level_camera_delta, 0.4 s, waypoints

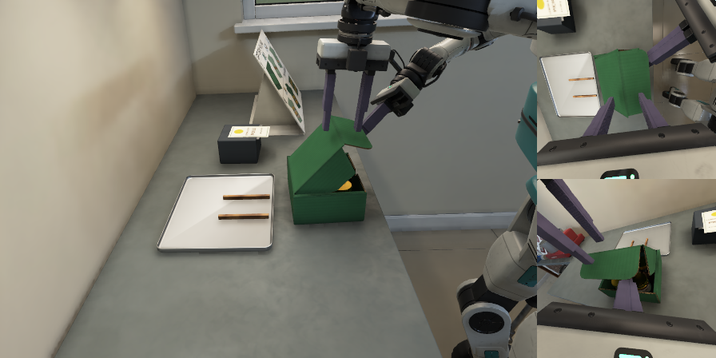R 182 386 816, -72 53 -45, -17 50 85, 0. L 139 317 747, -9 100 0, 100 9 4, 56. Base. Camera 523, -2 51 86, 100 5 0

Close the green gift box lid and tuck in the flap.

R493481497500500500500 L500500500 B500500500
